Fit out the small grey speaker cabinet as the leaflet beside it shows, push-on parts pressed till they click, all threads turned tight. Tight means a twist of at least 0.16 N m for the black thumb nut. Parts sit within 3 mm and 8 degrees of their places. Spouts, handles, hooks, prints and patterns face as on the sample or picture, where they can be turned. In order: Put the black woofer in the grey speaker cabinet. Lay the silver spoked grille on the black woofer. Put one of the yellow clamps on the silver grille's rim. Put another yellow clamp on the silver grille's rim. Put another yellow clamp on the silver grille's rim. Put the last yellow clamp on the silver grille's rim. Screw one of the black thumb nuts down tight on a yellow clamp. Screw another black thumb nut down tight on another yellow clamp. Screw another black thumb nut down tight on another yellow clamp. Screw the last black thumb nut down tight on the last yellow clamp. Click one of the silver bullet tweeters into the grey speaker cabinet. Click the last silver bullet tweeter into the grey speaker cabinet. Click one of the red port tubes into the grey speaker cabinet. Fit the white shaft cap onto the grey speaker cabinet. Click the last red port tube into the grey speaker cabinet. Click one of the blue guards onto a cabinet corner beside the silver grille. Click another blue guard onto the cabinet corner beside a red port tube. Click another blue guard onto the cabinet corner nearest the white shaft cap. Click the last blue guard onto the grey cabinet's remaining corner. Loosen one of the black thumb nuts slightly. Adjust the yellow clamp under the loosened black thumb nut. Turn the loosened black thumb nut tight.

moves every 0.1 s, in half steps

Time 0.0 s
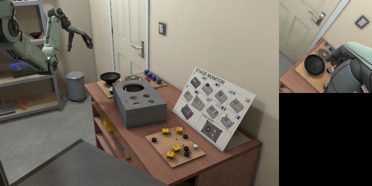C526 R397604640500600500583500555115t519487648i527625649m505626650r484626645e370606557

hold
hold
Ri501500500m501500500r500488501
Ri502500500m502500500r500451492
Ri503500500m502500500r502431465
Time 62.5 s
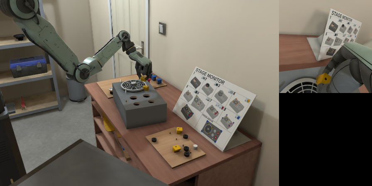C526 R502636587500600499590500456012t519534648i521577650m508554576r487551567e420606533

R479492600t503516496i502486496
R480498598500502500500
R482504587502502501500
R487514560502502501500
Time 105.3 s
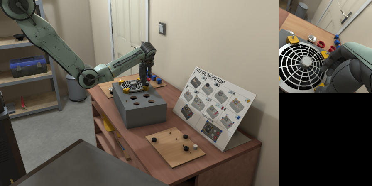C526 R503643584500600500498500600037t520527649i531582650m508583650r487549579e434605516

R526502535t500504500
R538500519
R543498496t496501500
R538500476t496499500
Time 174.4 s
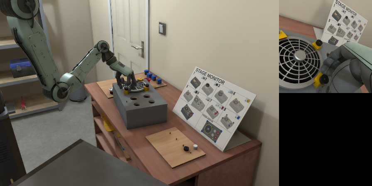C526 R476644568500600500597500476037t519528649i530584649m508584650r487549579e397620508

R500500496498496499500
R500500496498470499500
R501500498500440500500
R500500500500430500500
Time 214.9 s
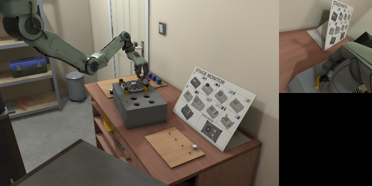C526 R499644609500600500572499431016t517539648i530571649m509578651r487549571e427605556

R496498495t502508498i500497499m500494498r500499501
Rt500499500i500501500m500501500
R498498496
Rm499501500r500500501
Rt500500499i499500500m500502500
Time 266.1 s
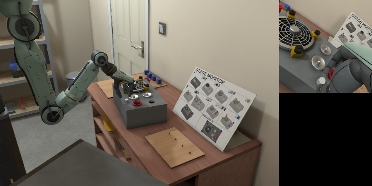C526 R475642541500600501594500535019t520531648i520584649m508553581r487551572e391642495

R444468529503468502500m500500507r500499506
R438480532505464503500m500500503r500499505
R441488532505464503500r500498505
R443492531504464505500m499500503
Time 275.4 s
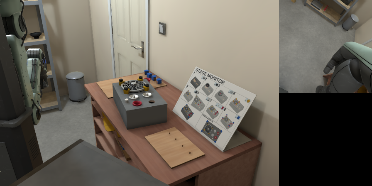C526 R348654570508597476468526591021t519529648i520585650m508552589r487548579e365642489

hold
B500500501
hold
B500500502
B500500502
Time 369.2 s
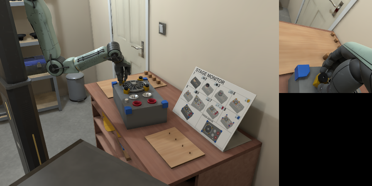C526 R468646598500600499537500593024t517535648i530578650m508578649r487549573e380611572

R500500497500518500500
hold
Rt503504500m499496499
Ri500498500
R500502500
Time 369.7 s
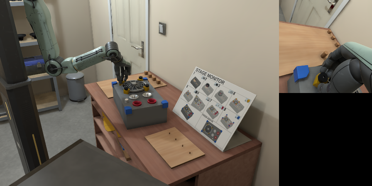C526 R468646598500600500542500591024t518535648i531578650m508579649r487549573e378612572

R500502500500502500500t503504499
R500502500500508500500
R500502500500514500500
R498502499500516500500
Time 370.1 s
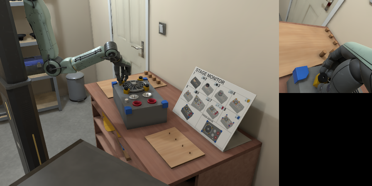C526 R468646598500600500548500587024t518535648i531578650m508579649r487549573e376612572

R500502497500514500500
R500502500500508500500
R500502500
hold
Rt504505500
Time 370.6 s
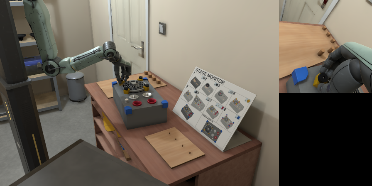C526 R468646598500600500552500585024t518535648i531577650m508579649r487549573e374612572

Rt503503500m500497499
Rt501501500i500499500m500499500
Rt500500499i500501500m500501500
Rt500499500
R501500498t500499500i500501500m500501500
Rt501498500i500502500m500501500
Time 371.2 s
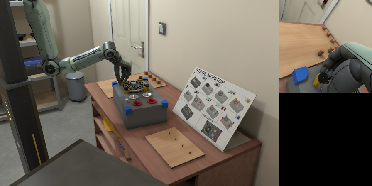C526 R468646598500600500553500585027t517534648i531579650m508581650r487549573e374612572

R500498500t501496500i500503500m500503500
R500492500i500503500m500504500
R500484500500498500500i500503500m500503500r500500501
R499486502500488500500t501498500m499500500r500499504
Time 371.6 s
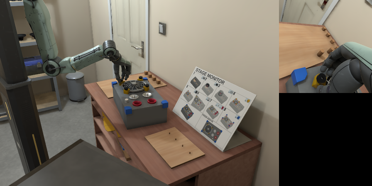C526 R468644598500600500551500586034t518530648i531582650m508585650r487549573e375612572

R497494500500476500500m500499500r500499505
R497498500500470500500i500501500r500500504
R499500502500468500500r500500503
R499500502502468501500
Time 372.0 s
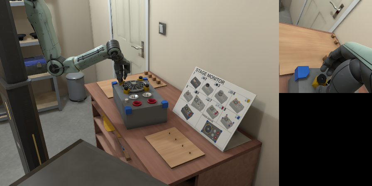C526 R468643598501600500530500595036t519529648i531583650m508584650r487548579e380611572

R497502500500470503500
R497502500499470502500
R497500500500472500500
R499500502500482500500
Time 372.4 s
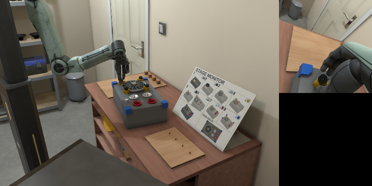C526 R467643598500600500509500600036t519529648i531584650m508584650r487548579e387610571

hold
hold
hold
Rt500502500i500497500m500497500
Rt500504500i500495500m500495500
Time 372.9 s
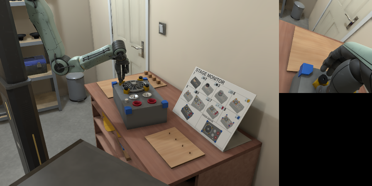C526 R467644598500600499508501600035t519529648i531583650m508583650r487548579e387610571

hold
Rt500503500i500495500m500495500
Rt500503500i500495500m500495500
Ri500495500m500495500
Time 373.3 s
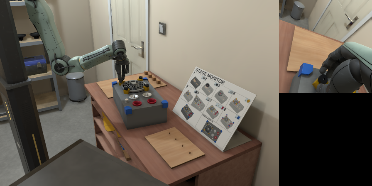C526 R467644598500600499508501600024t519534648i531576650m508576650r487548579e387610571

Rt500503500i500495500m500495500
Rt500503500i500495500m501500500
Rt500503500i500499500m500501500
R498500499t500501501
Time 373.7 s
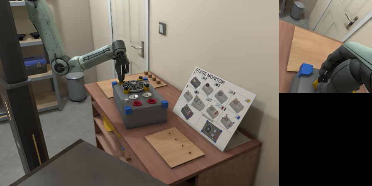C526 R467644598500600499508501600018t519536648i531572650m509575650r487548579e387610571

Rt501510498i498494498m499493498r500500499
Rt502521493i497487496m499487495r500500496
Rt503529489i497483494m499484493
Rt503528489r500500496
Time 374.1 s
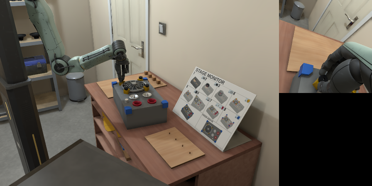C526 R467644598500600499508501600013t520539648i531571650m508572649r487548576e387610571

R500500500500518500500t503529489i497483494m500485494r500500497
R500500500500550500500r500500497
R500500500500570500500r500501497
R498500499498576499500
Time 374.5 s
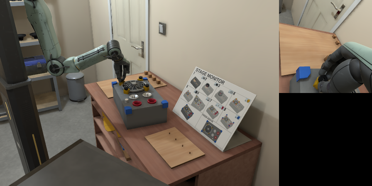C526 R467644598499600500539501592013t519539648i531570650m509572650r487549572e378611572

R498500499498576499500t504529488i497484494m498485493r500501497
R501500498500574497500
R501500498500570497500m499484493r500501497
R501500498500566497500
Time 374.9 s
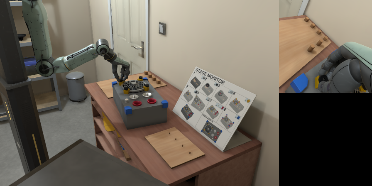C526 R467644599499600500582501557013t518540648i531570650m507572650r487550569e364612572

R501500498498562499500
R501500498498558499500t506529489r500501499
R501500496500558500500
R501500496500558500500
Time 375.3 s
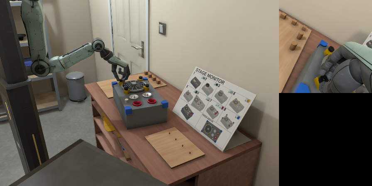C526 R467644599500600500599500516012t515539648i531569650m508572650r487551567e358612570

R501502496497560500500t509529489m499484492
R501500496497560500500
R499500494500562500500t511529489
R499502494499568502500
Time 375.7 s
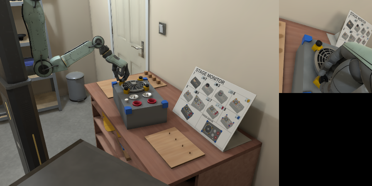C526 R467644599501600500596499471012t513540648i531568650m509573650r487551567e361612569

R499500494499564502500t514529489i497487495m498482492
R498500493499538502500
Rt517530489
hold
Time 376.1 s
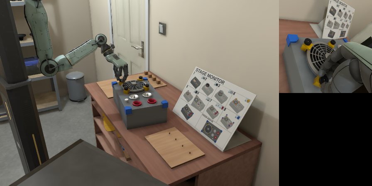C526 R467644599501600500584499445011t512540647i532567649m508573650r487551567e367612572

hold
Rt518530488m499482491
hold
Rt519530488
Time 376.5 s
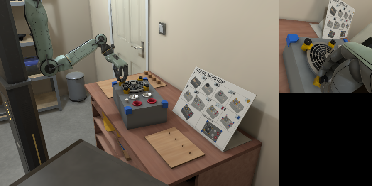C526 R467644599501600500584499446011t512540647i532567649m508573650r487551567e367612572

hold
Rt520530488i496487494
hold
Rt514520494i497491497m499488495
